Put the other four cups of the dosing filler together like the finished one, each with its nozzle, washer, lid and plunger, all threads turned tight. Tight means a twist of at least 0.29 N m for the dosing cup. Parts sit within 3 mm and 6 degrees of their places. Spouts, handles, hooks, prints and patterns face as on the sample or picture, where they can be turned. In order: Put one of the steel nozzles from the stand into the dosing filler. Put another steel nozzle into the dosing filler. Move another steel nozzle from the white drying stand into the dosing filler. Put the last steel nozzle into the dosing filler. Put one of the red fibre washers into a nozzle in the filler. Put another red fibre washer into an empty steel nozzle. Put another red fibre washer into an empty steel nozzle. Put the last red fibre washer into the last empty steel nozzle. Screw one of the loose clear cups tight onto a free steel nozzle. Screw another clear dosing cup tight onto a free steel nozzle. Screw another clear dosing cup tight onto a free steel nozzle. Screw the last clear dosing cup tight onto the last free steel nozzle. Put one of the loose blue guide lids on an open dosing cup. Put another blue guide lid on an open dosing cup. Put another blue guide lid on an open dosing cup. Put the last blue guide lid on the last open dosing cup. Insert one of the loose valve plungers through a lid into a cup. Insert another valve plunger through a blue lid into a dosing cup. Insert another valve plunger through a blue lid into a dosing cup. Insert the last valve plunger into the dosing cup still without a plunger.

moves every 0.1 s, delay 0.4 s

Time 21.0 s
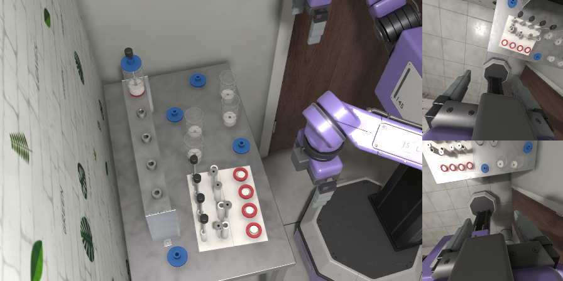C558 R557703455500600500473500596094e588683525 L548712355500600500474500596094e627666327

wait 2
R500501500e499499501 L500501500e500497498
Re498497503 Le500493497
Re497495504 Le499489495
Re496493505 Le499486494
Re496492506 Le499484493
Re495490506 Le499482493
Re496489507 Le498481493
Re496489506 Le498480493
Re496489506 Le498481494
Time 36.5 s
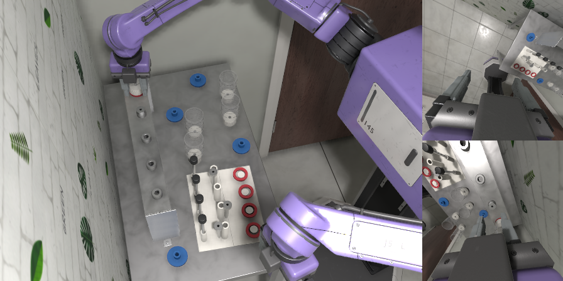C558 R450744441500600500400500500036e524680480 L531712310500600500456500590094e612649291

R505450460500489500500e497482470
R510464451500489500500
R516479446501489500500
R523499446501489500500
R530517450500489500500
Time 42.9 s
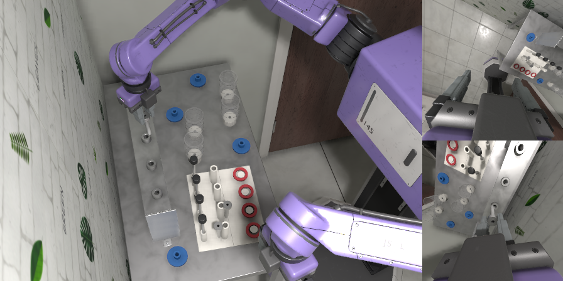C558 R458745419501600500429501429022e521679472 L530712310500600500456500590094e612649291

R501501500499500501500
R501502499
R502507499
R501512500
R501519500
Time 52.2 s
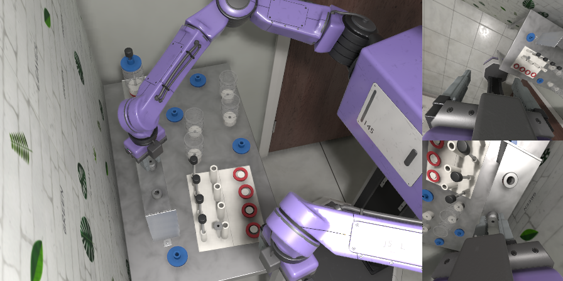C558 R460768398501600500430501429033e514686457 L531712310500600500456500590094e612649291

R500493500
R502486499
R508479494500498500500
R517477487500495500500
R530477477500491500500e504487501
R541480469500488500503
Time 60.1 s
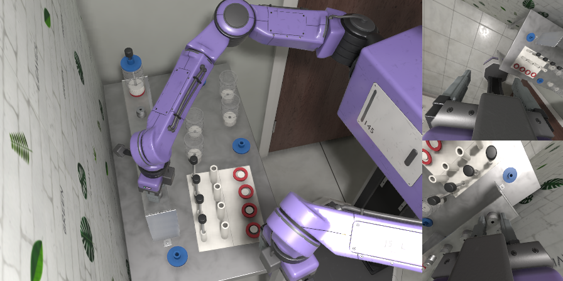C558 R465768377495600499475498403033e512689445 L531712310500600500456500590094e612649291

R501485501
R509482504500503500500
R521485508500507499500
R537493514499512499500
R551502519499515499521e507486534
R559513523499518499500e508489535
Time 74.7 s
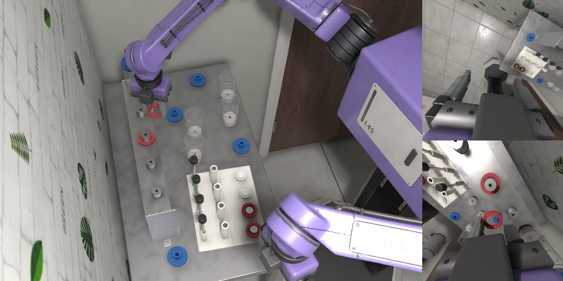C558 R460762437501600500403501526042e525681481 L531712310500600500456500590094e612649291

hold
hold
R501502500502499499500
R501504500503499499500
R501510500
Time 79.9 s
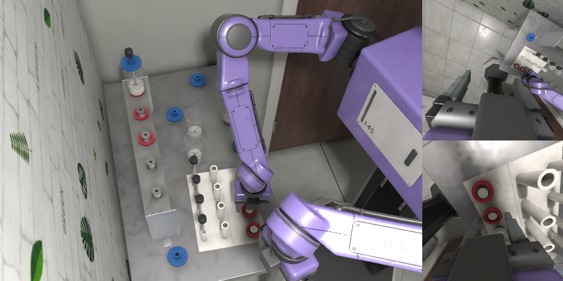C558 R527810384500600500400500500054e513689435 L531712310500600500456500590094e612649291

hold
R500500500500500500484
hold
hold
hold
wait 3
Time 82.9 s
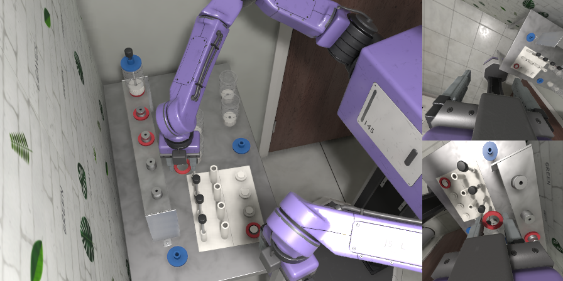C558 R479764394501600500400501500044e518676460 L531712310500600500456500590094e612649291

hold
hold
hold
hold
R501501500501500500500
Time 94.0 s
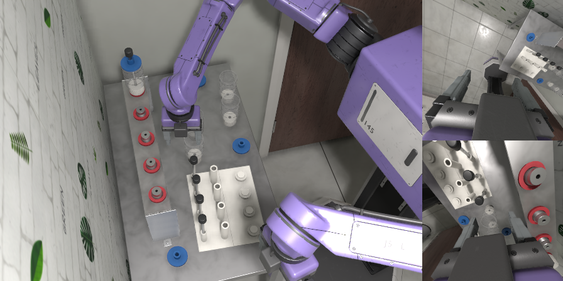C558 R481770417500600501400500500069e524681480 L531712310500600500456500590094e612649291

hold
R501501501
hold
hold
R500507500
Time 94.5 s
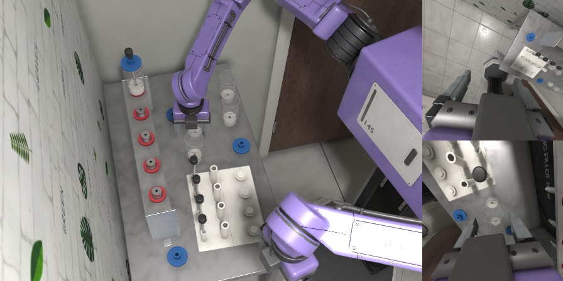C558 R487782430500600500400500499069e530689491 L531712310500600500456500590094e612649291

R500515500500501500500e495505495
R500524500e493506493
R500528501e492508492
R500528501e491506490
R500525500e492505491
R500518500e494505493
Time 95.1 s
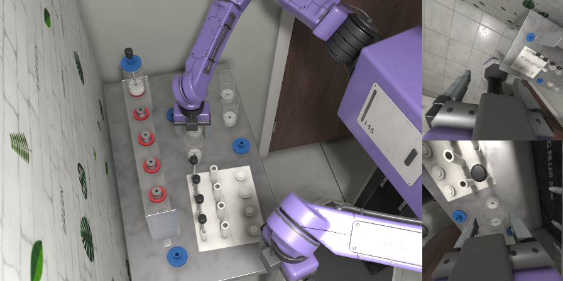C558 R487785430500600500400500500069e529689491 L531712310500600500456500590094e612649291

R501511500
hold
hold
hold
R500500500500500500485
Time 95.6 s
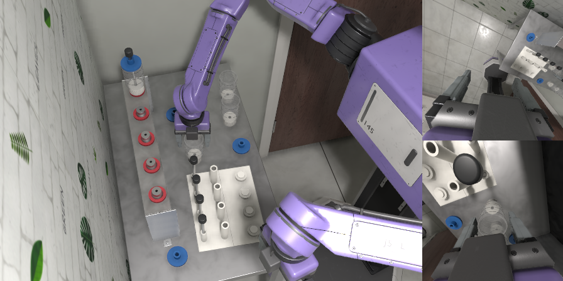C558 R487796431500600500400500500069e526692487 L531712310500600500456500590094e612649291

hold
hold
hold
hold
hold
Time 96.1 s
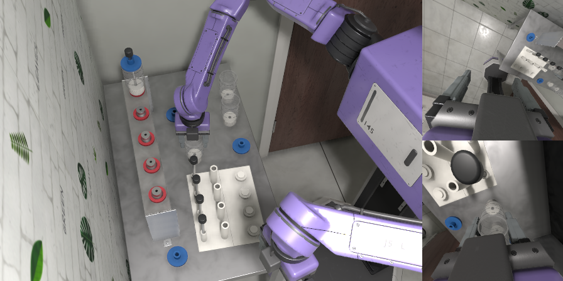C558 R487797431500600500400500500056e526693487 L531712310500600500456500590094e612650291

R500491500500499500500
R499480500500497500500
R498461500500490500500
R496446501500484500500
R492435502500479500500e517493518
R488432503500477500500e515494515
R482433505500475500500e511494510
R476435508500475499500
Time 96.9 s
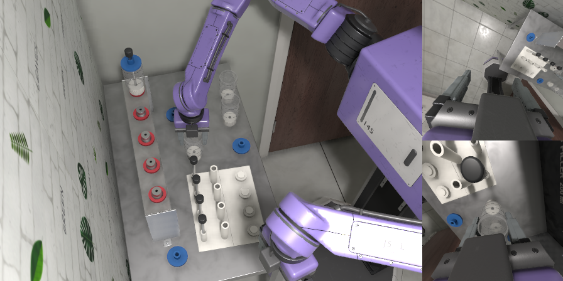C558 R487791431500600500400500496056e528691489 L531712310500600500456500590094e612650291

R468438510501475499500
R462442511501476500500
R454451513500476500500
R451461515500478500500
R456475513500482500500
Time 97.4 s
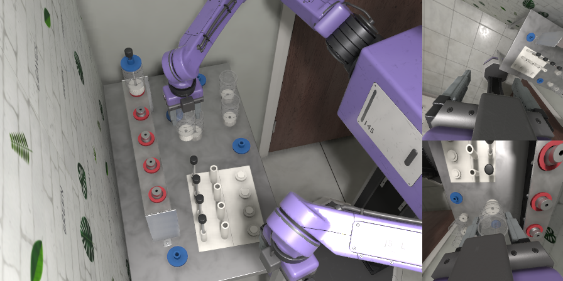C558 R481763433500600499407499463056e534688495 L531712310500600500456500590094e612649291

R466486510500487501500
R481495506500492501500
hold
R499500501
R500500500
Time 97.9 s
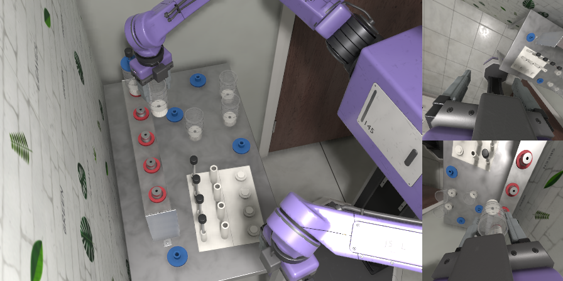C558 R462742438501600500425500434056e530681488 L531712310500600500456500590094e612649291

hold
R499501500
R494501500
R489501501500501500500
R483501501
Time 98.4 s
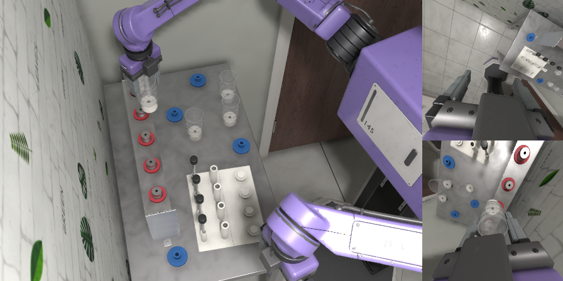C558 R458741440500600500430500429056e528680485 L531712310500600500456500590094e612649291

R481503501501501500500
R485508501
R492512501
R498514500
R500514500
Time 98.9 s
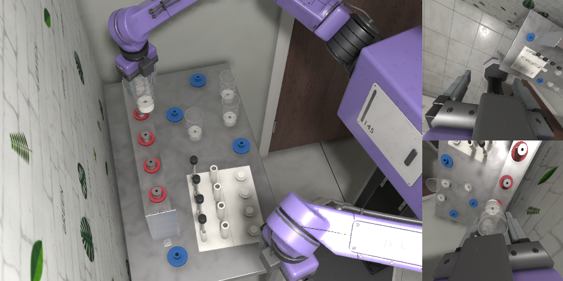C558 R454741440500600500429500429056e526680483 L531712310500600500456500590094e612649291

R501512501e499508503
R500510500500502500500
R500506500500511500500
R500503500500523500500
R499502500500540500500
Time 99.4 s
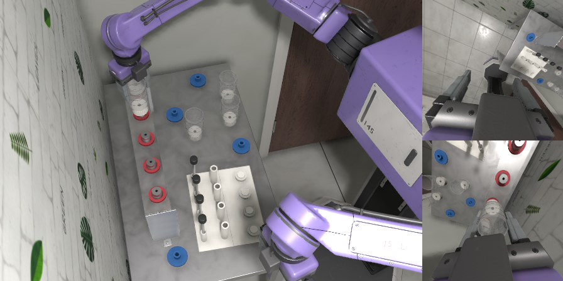C558 R450746441500600501429501429056e524681480 L531712310500600500456500590094e612649291

R499502500500553500500
R499502500500562501500
R499502500500565501500e501490495
R499502500500566500500
R499502500500566500500
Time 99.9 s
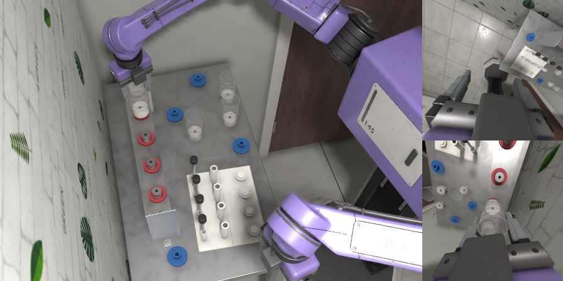C558 R451748441500600500415500447056e524681480 L531712310500600500456500590094e612649291

R499502500500565500500
R499502500500565500500e501487490
R499502500501565500500
R499502500501566500500e500487488
R499502500501566500500
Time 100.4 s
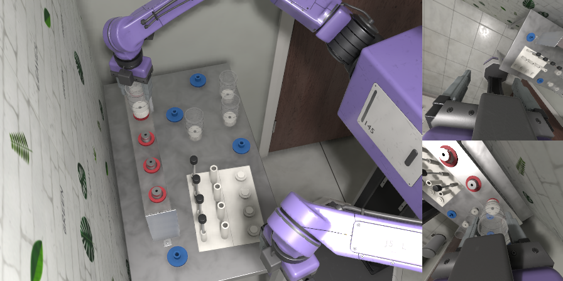C558 R451749441500600500408500538056e524676477 L531712310500600500456500590094e612650291

R499502500500566500500
R499502500500565500500e501486483
R499502500500565500500
R499502500501565500500e501488481
R499502500501566500500
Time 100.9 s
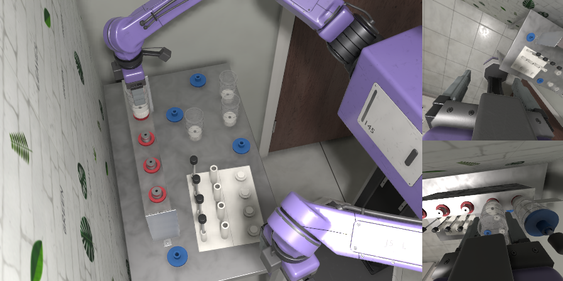C558 R451749441500600500480500598056e525670472 L531712310500600500456500590094e612649291

R499502500500566500500
R499502500500565500500
R499502500500565500500e501491478
R499502500501565500500
R499502500501565500500
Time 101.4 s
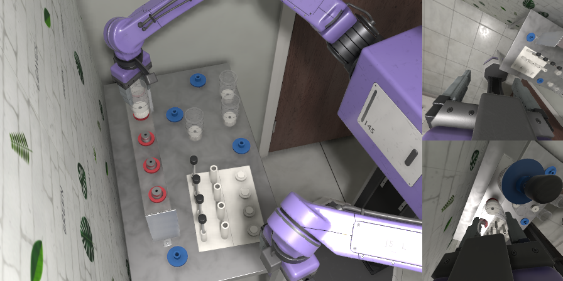C558 R451749441500600500563500578056e525664464 L531712310500600500456500590094e612649291

R499502500501563500500e500494477
R499502500500554500500
R499502500500542500500
R499502500500525500500
R499502500500512500500
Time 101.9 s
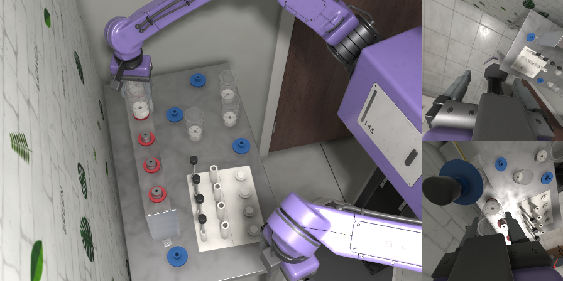C558 R451749441500600500600500491056e526660454 L531712310500600500456500590094e612650291

hold
hold
hold
R499502500500498500510
R499502500500496500500
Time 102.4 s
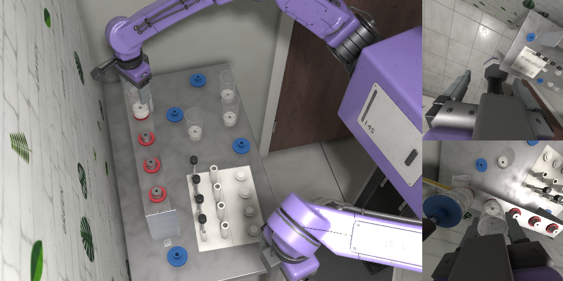C558 R451749441500600500573500431056e526658449 L531712310500600500456500590094e612649291

R499502500500487500500
R500500500500475500500
R501499500500459500500
R501499500500446500500e499505520
R501500500500439500500
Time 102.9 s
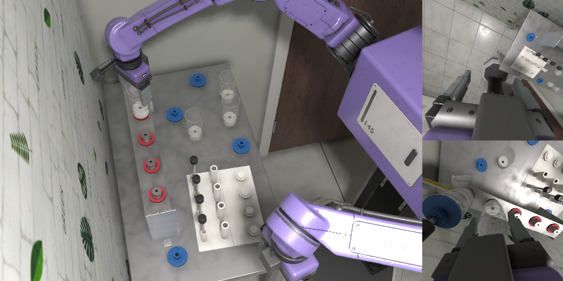C558 R450750441500600500573500432066e526659449 L531712310500600500456500590094e612649291

R500500500500436500500
R500500500500435500500e498510524
R500500500500435500500
R500499500500435500500
R500500500500435500500
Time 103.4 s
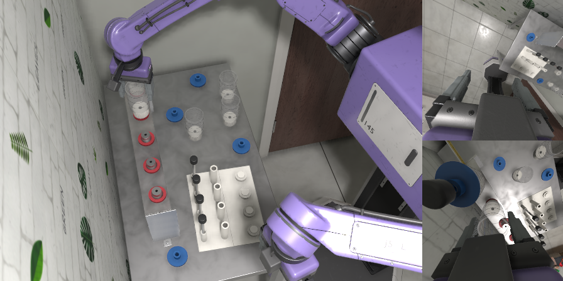C558 R451750441500600500600500494066e526660455 L531712310500600500456500590094e612649291

R500500500500435499500e498514521
R500500500500435499500
R500500500500435500500
R500500500500435500500
R501500500500435500500e499516516
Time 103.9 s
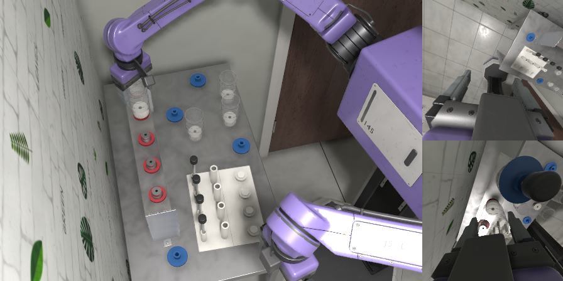C558 R450750441500600500560500580066e525664464 L531712310500600500456500590094e612649291

R500500500500435500500
R500500500500435500500
R500500500500435500500
R500500500500435499500e498515510
R500500500500435499500
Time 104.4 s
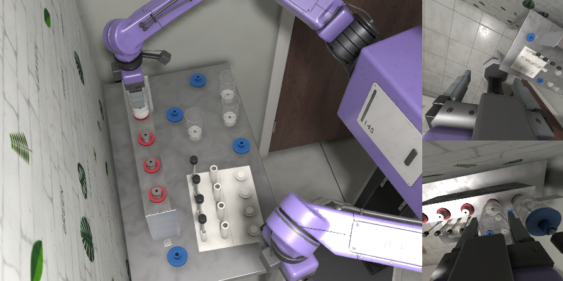C558 R451749441500600500467500594066e525670472 L531712310500600500456500590094e612649291

R500500501500435500500
R500500500500435500500
R501500500500435500500
R501500500500435500500e499513507
R500500500500435500500
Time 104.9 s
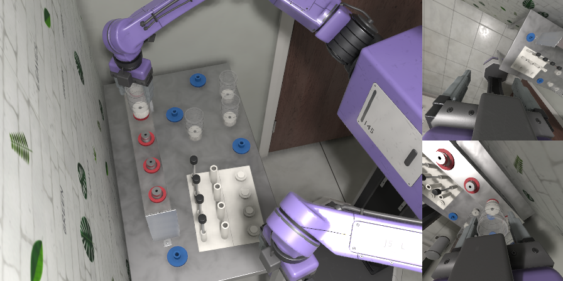C558 R450750441500600501403500525066e524677477 L531712310500600500456500590094e612649291

R500500500500435500500
R500500500500435500500
R500500500500435499500
R500500500500435499500e499512504
R500500500500435500500
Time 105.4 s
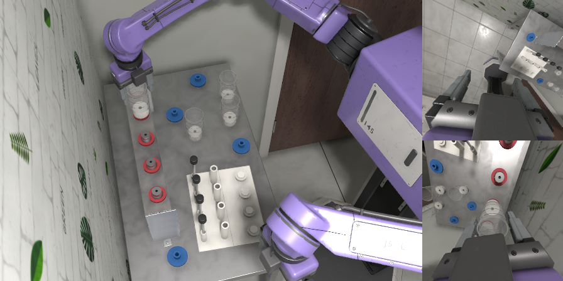C558 R451750441500600501425500434066e524682480 L531712310500600500456500590094e612650291

R500500500499435500500
R500500500500437500500
R500500500500446500500
R500500500500458500488
R501500500500476500500
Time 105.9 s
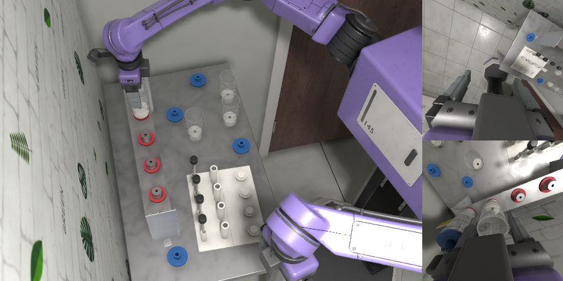C558 R450750441500600501513501401066e523686481 L531712310500600500456500590094e612649291

R500499501500492500500
R500500501500509500500
R500500501500524500500
R500500501500541500500e500498499
R500500501500554500500
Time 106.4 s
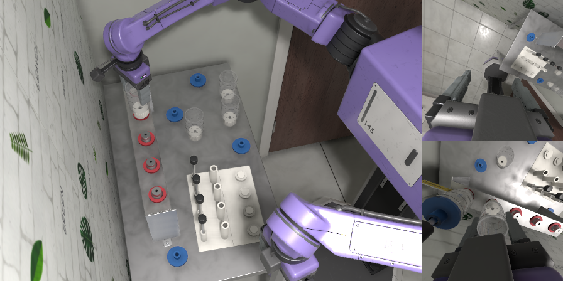C558 R451750440500600500571501430057e523689482 L531712310500600500456500590094e612649291

R500500500500562500500
R500500500500565500500
R500500500500565500500
R500500500500565500500e501491497
R500500500500565500500
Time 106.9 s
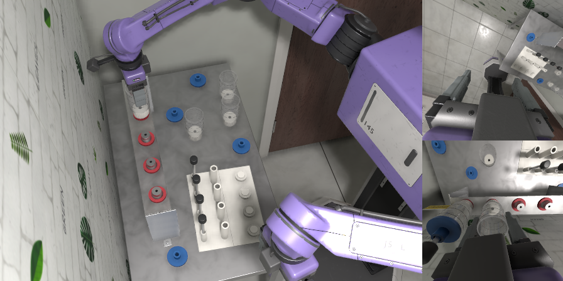C558 R451750441500600500529500404057e523688482 L531712310500600500456500590094e612649291

R500500500500566500500
R500500500500566500500e501491496
R500500499501565500500
R500500499501565500500
R500500499501565500500e501489494
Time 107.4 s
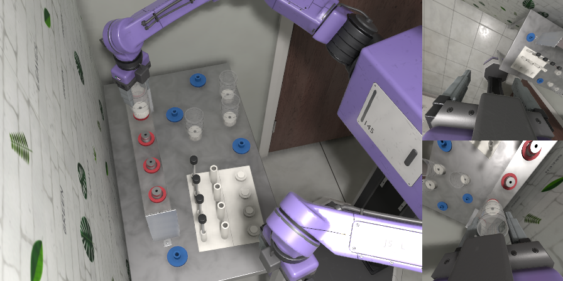C558 R451750441500600500445500417057e524684481 L531712310500600500456500590094e612649291

R500500499500565500500
R499500499500565500500
R499500499501565500500
R499500499501566500500e501488490
R499500499501566500500
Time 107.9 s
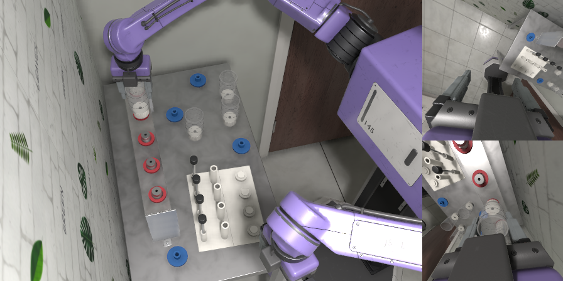C558 R451750441500600500400500510057e524679478 L531712311500600500457500590094e612649291

R499500499500565501500
R498500499501565501500
R498500499501565500500
R498500499501565500500e501486483
R498500500501565500500
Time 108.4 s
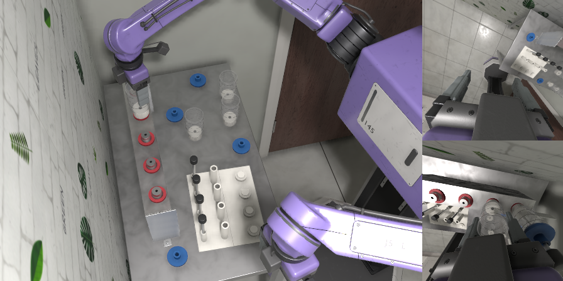C558 R451750441500600500453500588057e524674475 L531712310500600500456500590094e612649291

R498500500501565500500
R499500500501565500500e501487480
R499500500501565500500
R499500500501565500500
R499500500501566500500e501489476
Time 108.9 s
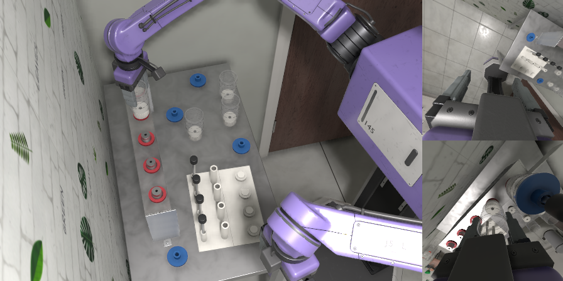C558 R451750441500600500547500588056e525667468 L531712310500600500456500590094e612649291

R499500500501566500500
R499500500501565500500
R499500500501563499500
R499500500501554499500e500496479
R499500500501542499500
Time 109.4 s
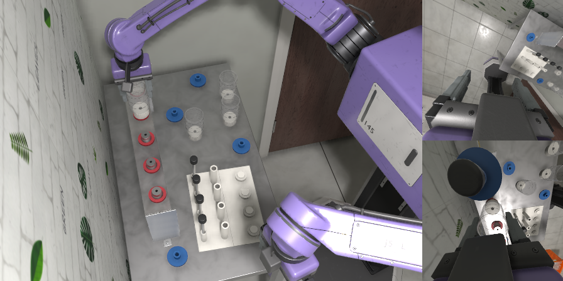C558 R451750441500600499599500510056e525662459 L531712310500600500456500590094e612649291

R499500500501525499500
hold
hold
hold
R500500500501498499510
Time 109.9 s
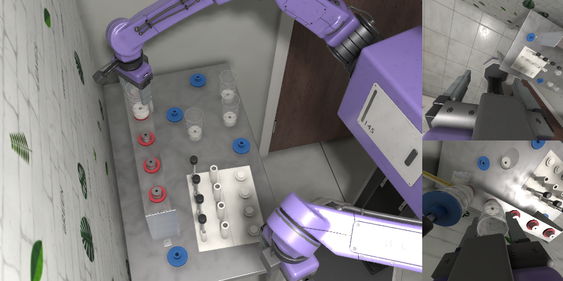C558 R451750441499600499578500438056e526659450 L531712310500600500456500590094e612649291

R500500500501496499500
R500500500500486499500
R501500500500474500500
R501500500500458500500
R501500500500445500500
